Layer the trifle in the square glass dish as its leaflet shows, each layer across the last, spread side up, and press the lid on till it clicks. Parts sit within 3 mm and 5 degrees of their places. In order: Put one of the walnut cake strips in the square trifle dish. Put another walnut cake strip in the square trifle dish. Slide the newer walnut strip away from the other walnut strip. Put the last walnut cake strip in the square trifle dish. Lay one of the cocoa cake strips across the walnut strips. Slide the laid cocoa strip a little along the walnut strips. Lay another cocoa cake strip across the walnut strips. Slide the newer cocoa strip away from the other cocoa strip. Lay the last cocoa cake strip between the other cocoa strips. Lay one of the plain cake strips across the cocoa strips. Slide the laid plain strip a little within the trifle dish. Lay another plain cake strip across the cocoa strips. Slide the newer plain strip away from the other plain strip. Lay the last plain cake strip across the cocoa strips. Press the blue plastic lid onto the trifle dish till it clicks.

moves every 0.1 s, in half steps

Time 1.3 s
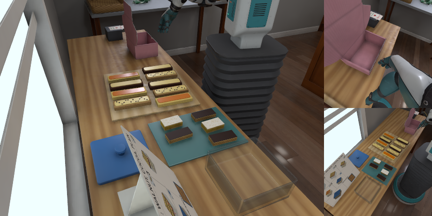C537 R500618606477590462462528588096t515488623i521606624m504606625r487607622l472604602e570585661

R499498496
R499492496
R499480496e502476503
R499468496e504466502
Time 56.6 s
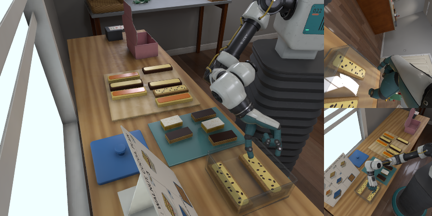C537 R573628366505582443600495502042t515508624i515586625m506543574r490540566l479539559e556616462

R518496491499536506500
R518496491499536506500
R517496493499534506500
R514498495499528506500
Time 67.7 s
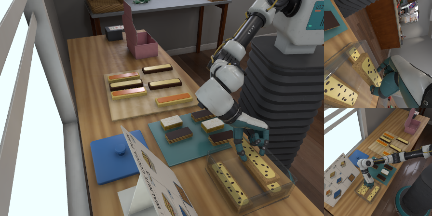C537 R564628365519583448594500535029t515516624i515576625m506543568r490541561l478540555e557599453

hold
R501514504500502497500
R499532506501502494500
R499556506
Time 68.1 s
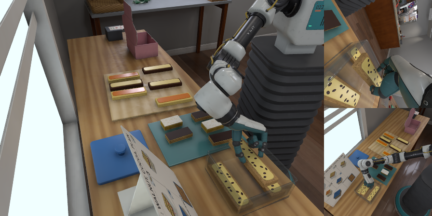C537 R563631366520583448594498534029t515516624i515576625m506543568r490541561l478540555e557600453

R501566502
R504568502
R504556502
R502540503
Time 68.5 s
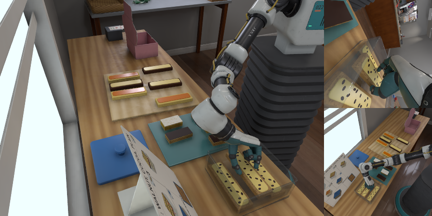C537 R564645366521583448594497534029t515516624i515576625m506543568r490541561l478540555e561603453

R501526504
R501512504
hold
hold
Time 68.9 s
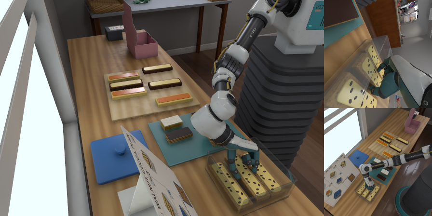C537 R563649366521583448594498534029t515516624i515576625m506543568r490541561l478540555e562604452

hold
hold
Rt499503500
Rt500501500i500499500
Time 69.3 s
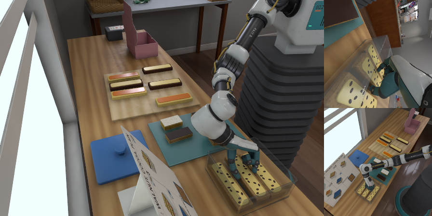C537 R563649366521583448594498534029t515516624i515576625m506543568r490541561l478540555e562604452

Rt500499500i500501500
Rt500497500i500504500
Rt500496500i500504500
Ri500504500m500500502r500500502l500500501
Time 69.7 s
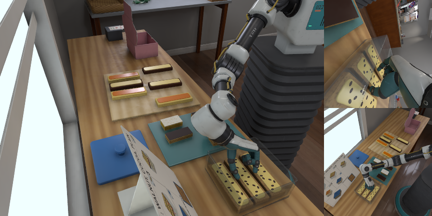C537 R563649366521583448594498534033t515513624i515580625m506543568r490541561l478540555e562604452

Rm500500504l501499503
Rm500500505l501498503
Rr500500502l501499503
Rm500500502r500500502l500500502
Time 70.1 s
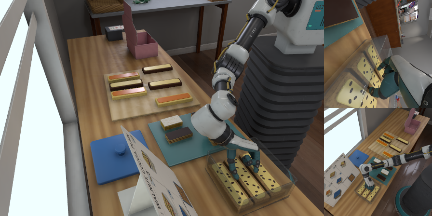C537 R563649366521583448594498534036t515511624i515582625m506543573r490541564l479539559e562604452

Rr500500502
Rm500500501
Rr500499501
hold
R504484502t500495500i500506500
R504464502
R500436503498502501500
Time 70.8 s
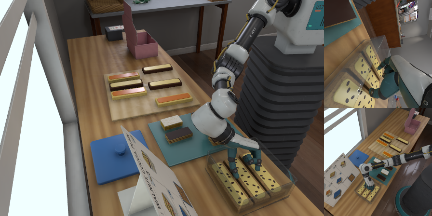C537 R564646366521583448594498534042t515508624i515586625m506543574r490540566l479539559e561603453

R498408504498504501500
R489404505498512501500
R476428508498526501500
R467458509498536501500
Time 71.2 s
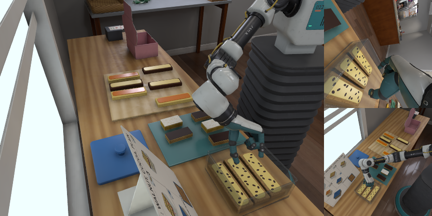C537 R561630366515583446597499525044t515507624i515588625m506543574r490540566l479539559e554600458

R463478510498538501500
R464490509497538500500
R466496508497538500500
R470498507497534500500
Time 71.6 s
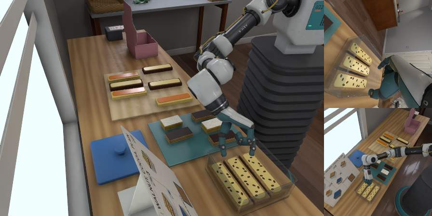C537 R552627368499582443600500498044t515507624i515588625m506543574r490540566l479539559e546598469

R478498507498526501500
R486496505498516501500
R496496501498508501500
hold
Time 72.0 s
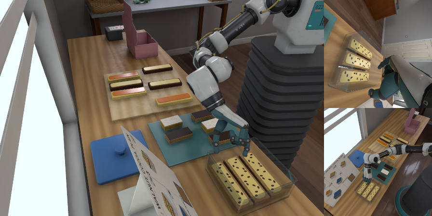C537 R548627368491582443599500485044t515507624i515588625m506543574r490540566l479539559e542596474

R503498500
hold
hold
B500500496
B499500488
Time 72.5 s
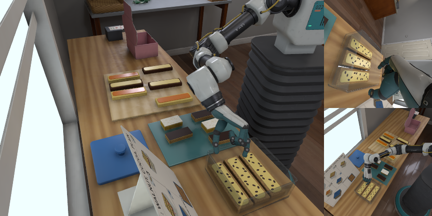C537 R548628369491582443599500484044t515507624i515588625m506543574r490540566l479539559e542596475

B498500479
B497500470
B496500462
B496500453
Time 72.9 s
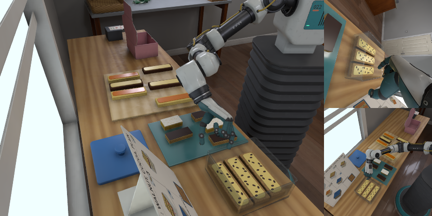C537 R537628379486582444597500476044t515507624i515588625m506543574r490540566l479539559e540596485

B495500446
B495500440
B494500435
B494500430
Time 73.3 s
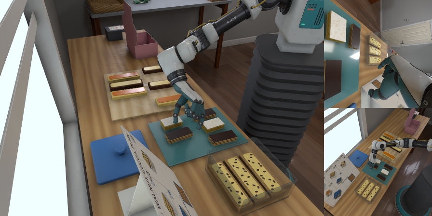C537 R516628404476582447591500459044t515507624i515588625m506543574r490540566l479539559e539596508

B493499425
B493500422
B493500418
B493500418
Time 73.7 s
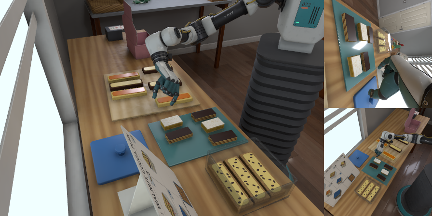C537 R497628442465582454579500439044t515507624i515588625m506543574r490540566l479539559e543596537

B492500416
B492500417
B493500419
B493500422
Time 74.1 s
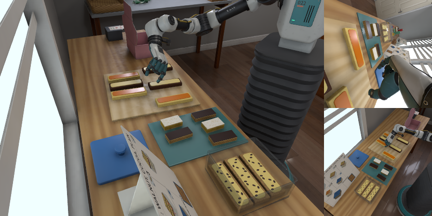C537 R487627485455582464562500421044t515507624i515588625m506543574r490540566l479539559e555596567

B493500424
B494500429
B495500436
B495500442
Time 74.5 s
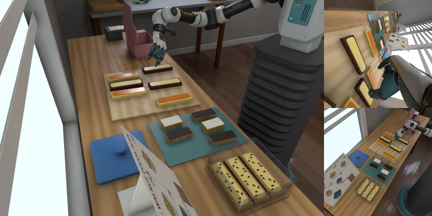C537 R487627524448582475544500410044t515507624i515588625m506543574r490540566l479539559e570596589

B495500448
B496500456
B497500463
B498500471
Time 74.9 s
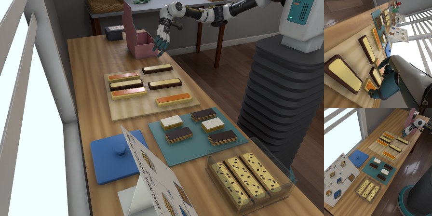C537 R492627549445582482531500405044t515507624i515588625m506543574r490540566l479539559e583596602

B498500480
B499500489
hold
hold
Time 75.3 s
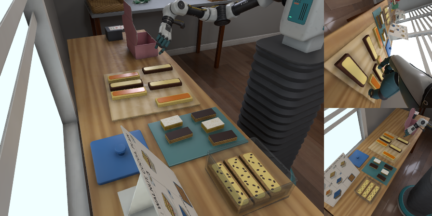C537 R493627556444582484527500404044t515507624i515588625m506543574r490540566l479539559e587596605

hold
hold
hold
R502518493500498500500
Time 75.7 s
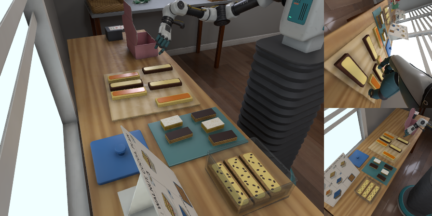C537 R493628555444582485527500404044t515507624i515588625m506543574r490540566l479539559e587596605

R501542487
R499568481500496500500
R496580481
R499574486
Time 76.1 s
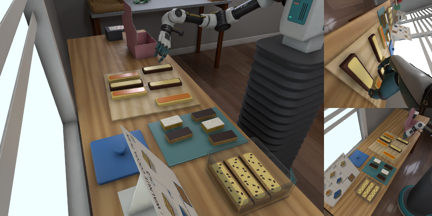C537 R492640552445582483529500404044t515507624i515588625m506543574r490540566l479539559e587603598

R502554493
R504528499
hold
hold
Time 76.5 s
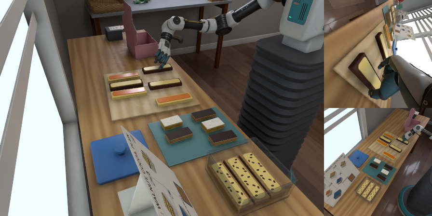C537 R492648552445582483529500404044t515507624i515588625m506543574r490540566l479539559e588607595

hold
hold
hold
R502508499500498500500t500507500i500494500
R500520500
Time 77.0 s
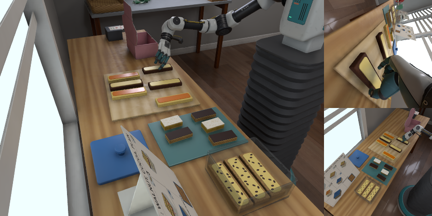C537 R492650552445582483530500404039t515510624i515584625m506543574r490540566l479539559e588607594

R502520499i500494500
R502510499501500502500t500504500i500494500
Rt500503500
Rt500503500i500500501
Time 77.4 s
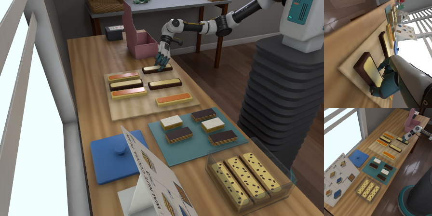C537 R492652552445581483530500405033t515514624i515580625m506543574r490540566l479539559e588608593

Rt500502500i500496500m500500499
Rt500503500i500495500m500500497r500501498l500500498
Rt501503500i501494499r500500497
Rt501504500m500500497l501500497
Rt501505500m500500497r500500497
R502492499i500496500l500501498
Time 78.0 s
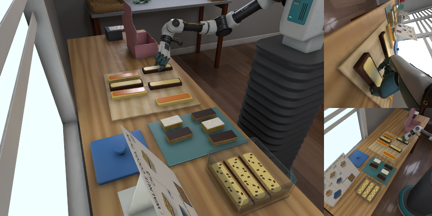C537 R492652552445581483530500405032t515515624i516578625m506543569r490540562l479539556e588608593

R502474499m500500498
R503450498
R501418492500504500500
R497400482500510500500i500495500r499501499
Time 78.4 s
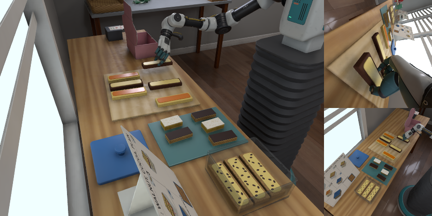C537 R492641551444582484528500404031t516515624i515578625m506543568r490540561l478540555e587605596

R492404462500522500500
R485426442500532500500
R481454430500538500500t499505499
R478472429500540500500
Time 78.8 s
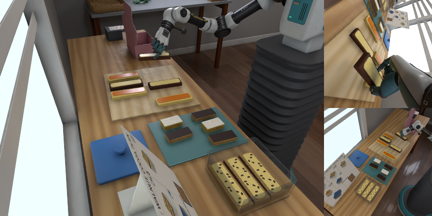C537 R488628541443582497506500400030t515516624i515577626m506543568r490541560l478540555e585608589

R478486429500542500500
R479494431501542502500
R479496431501540502500
R480496433501540502500
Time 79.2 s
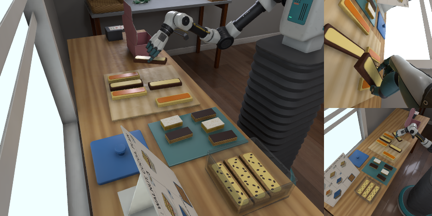C537 R483627527444582513477500403029t515516624i515577626m506543568r490541560l478540555e584616566

R480496433501540502500
R480498433501540502500
R480498433501540502500
R480498433501538502500
